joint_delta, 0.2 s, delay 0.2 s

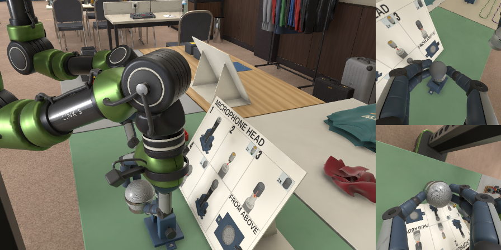R joints 29 -4 119 -5 -110 -150, 347 -334 268, -27 47 -84, -40 74 54, 43, tips 0 -32 145, 12 28 146, -12 29 146. L joints -39 -6 106 51 -70 55, 403 -162 250, 49 -56 -67, -77 -64 -3, 24, tips 0 21 145, 12 -20 146, -12 -21 146. Torso joints 816. Base. Camera 333 -773 632, 19 86 -46, 98 -21 1

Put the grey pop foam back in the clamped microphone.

R501500500500500500485t500528492i500479494m500479494 L490511471503514490485t500492498i500506498m500508498 B500500500
